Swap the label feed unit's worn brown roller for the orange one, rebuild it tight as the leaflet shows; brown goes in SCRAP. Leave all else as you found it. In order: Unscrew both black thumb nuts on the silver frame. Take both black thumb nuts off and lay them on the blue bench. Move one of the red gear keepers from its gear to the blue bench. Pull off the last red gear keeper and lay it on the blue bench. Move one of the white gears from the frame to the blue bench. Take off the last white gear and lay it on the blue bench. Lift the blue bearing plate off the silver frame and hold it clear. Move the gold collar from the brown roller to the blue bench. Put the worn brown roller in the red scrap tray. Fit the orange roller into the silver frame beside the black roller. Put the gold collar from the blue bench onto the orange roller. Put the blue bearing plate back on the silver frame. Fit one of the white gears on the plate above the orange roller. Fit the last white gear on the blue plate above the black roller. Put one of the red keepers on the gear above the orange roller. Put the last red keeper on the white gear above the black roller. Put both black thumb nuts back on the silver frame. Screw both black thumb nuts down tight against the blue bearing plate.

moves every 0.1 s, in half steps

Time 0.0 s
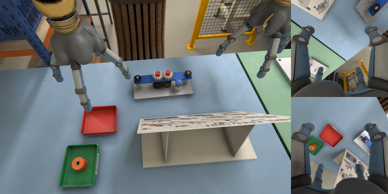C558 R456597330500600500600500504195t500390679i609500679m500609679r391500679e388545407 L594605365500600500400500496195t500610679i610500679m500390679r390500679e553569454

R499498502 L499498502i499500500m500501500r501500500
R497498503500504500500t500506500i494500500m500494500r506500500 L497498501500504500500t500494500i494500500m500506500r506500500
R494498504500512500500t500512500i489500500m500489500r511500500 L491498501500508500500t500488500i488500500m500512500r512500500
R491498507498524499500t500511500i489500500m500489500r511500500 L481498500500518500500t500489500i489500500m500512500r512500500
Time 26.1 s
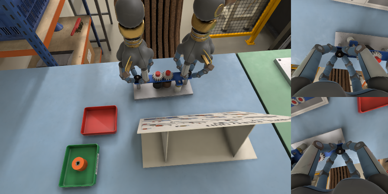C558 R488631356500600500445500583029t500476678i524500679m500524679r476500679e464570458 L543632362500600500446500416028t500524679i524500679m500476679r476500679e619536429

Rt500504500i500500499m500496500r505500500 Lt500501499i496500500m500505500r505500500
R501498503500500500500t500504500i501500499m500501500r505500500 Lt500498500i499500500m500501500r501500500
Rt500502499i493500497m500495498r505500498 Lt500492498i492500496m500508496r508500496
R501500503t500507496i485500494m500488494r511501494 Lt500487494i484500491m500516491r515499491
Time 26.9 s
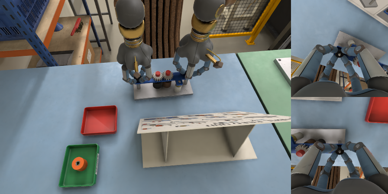C558 R488632356500600500416500555024t500479678i522500679m500522678r479500679e463570458 L543632362500600501483501401023t500522679i522501678m501479678r479499678e617539432

R501498503500404500500t500510494i481500490m501483491r518500490 L502498504498404499500m498519489
R501498503498404499500t500512493i479500489m501480489r520500488 L502498504498404499500
R501498503498404499500 L502496504500404500500e475526522
R501498503500404500500r520501488 L502496504500404500500
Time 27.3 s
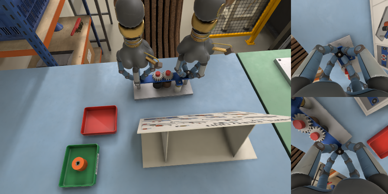C558 R488632356500600500401500485023t500479678i522501679m500522678r479499678e463570458 L543632362500600500553500415023t500522679i522501678m500479678r479499678e612547439

R502498501500404500500r520501489 L501498503500404500500t500486492i482498491r518501490
R502498501500404500500e484498488 L502496504500404500500
R501498503500404500500 L502496504501404498500
R501498503500404500500 L501498503501404498500
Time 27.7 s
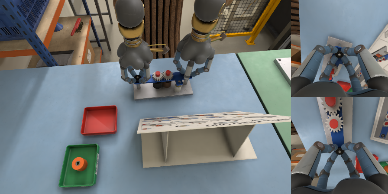C558 R488631356500600500437500423023t500479678i522500679m499522678r479499679e462570458 L543632362500600501596500473023t500521678i522500678m500478678r478499678e606553445

R502498501500404500500 L500498504498404499500
R503498502500404500500 L501496505498404499500
R503498502500402500500 L501496503500404500500e474512512
R503498502500402500500e481496489 L501498503500404500500
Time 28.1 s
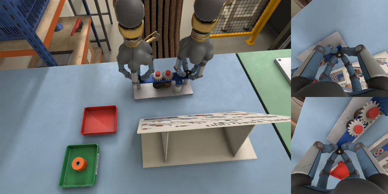C558 R488631356500600500496500400023t500479678i521500679m499522678r479499679e461570457 L543632362500600500593500536023t500521678i522500678m500478678r478499678e600557450

R502498504500404500500 L501498503500404500500
R502498504500404500500i481499489m502482489r520502488 L501496503500404500500
R503498502500404500500 L500496504498406499500t500486492i482498490r518502490
R503498502500404500500e478498489 L501496503498406499500
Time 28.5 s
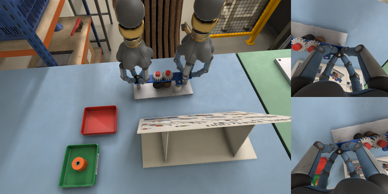C558 R488631356500600500564500423023t500478678i522499679m500521678r479499678e459570456 L543632362500600500546500589023t500521678i522500678m500478678r479499678e594559454

R502498504500402500500 L501498503500402500500
R502496504500400500500e472496488 L501496503500400500500
R502496504498400499500 L501496503498400499500
R502498504498400499500i480501490m501483491e463492485 L501498503498402499500e486502503
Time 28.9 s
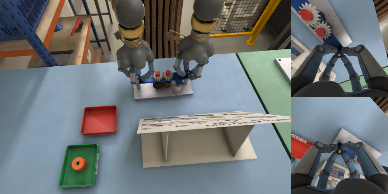C558 R488631356500600500600500497023t500478678i522499679m501521678r479499678e455569455 L543632362500600500464500593023t500521678i522499678m500478678r479499678e589561456

R502498504500400500500 L502496504500400500500
R502496504500400500500 L502496504500400500500
R502496504500400500500 L501498503500400500500
R502498504500400500500 L502496504498400499500
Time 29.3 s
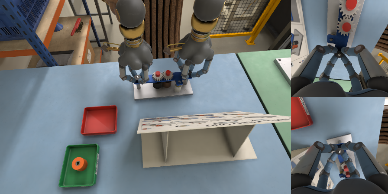C558 R488631356499600500574500567023t500478678i522499679m501521678r479500678e444567451 L543631362500600500409500542023t500521678i522500678m500478678r479499678e585562458

R502498504501400498500t500511494i481501490m500484491r517500490 L502496504498400499500t500487493i484498491m498517491r516502491
R501498505499400497500t500505497i491501496m500493496r508500496 L503498502500400500500t500494497i492499496m499508496r507501496
R500498504499400497500t500499500i501500500m500501500r499500500 L503498502500400500500t500501500i499500500m499500500r499500500
R500498504501420498500t500499500 L502496504500420500500i501500500m500499500e497500498
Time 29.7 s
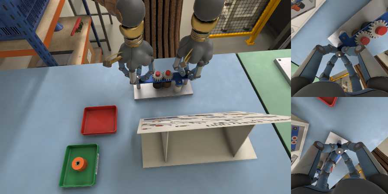C558 R488631356499600500509500600026t500477678i523500679m500523678r477499679e428560442 L543631362500600500405500470026t500523679i523500679m500477679r477499678e582562459

R501498503501460498500t500499500i502500500m501502500r499501500 L502498504498460499500t500501500i502500500m500498500r499500500
Rt500499500i502500500m501502500r499501500 Lt500501499i502499499m500498499r498500499
Rt500496500i504500500m501504500r497501500 Lt500503500i504499500m500496500r496500500
R501498503500500500500t500495500i506500500m500505501r494501500 Lt500505499i504500500m500495500r495500500
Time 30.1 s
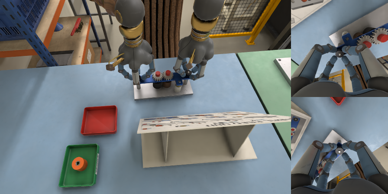C558 R488631356500600500499500600032t500474678i526500679m501526678r476500679e425558439 L543631363501600500408500460032t500526679i526499678m500474678r474499678e582563460

Rt500495500i504500500 Lt500505500m500496501
Rt500498500 Lt500503500i502500500
Rm499501500 Lr499501501
R501498503500504500500 L501498503500502500500i501500500m500499500
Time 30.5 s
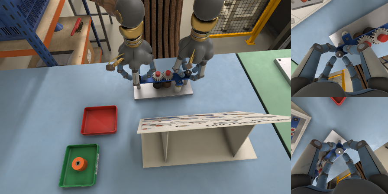C558 R488631356500600500499500600038t500470678i529500679m500529679r471500679e425557439 L543631362501600500408501461039t500530678i529500678m500471679r471500679e582563460

R502498504500534500500 L501498503500534500500
R502498504500574500500 L501498503500574500500
R503498502500596500500 L502498504500596500500
R501498503499600502500 L503498502502600501500
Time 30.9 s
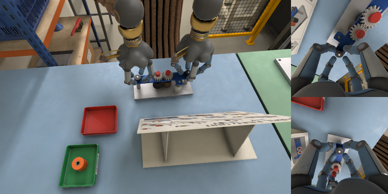C558 R488631356501600501552499586039t500471678i529500679m500529679r471500679e433563445 L543631363501600500401501516039t500530679i529500678m500471679r471500679e583563459

R501498503499602502500 L502498501502600501500
R501498503499602502500 L502498501500600500500
R501500503501600503500 L501498503500600500500e522492487
R501500503501600503500 L501498503502600501500
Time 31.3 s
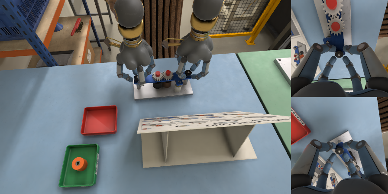C558 R488631356501600501597499526039t500471678i529500679m500529679r471500679e448568453 L543631362501600500440501580039t500530679i529500678m500471679r471500679e587562457

R502498504499600502500 L503498502502600501500
R502498504499600502500 L501498503500600500500
R501498503499600502500 L501498503499600502500
R501498503499600502500 L501498503502598501500
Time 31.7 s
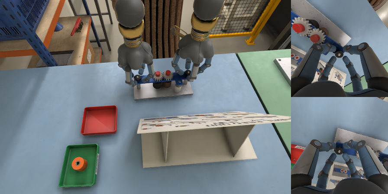C558 R488631356500600500588500452039t500471678i529500679m500529679r471500679e457570456 L543631363500600500511500599039t500530679i529500678m500471679r471500679e591561456

R501498503500598500500 L502498501500596500500e525486478
R502498504500596500500 L502498501500596500500
R501498503500594500500 L503498502500596500500
R501498503500594500500 L500500504502596501500
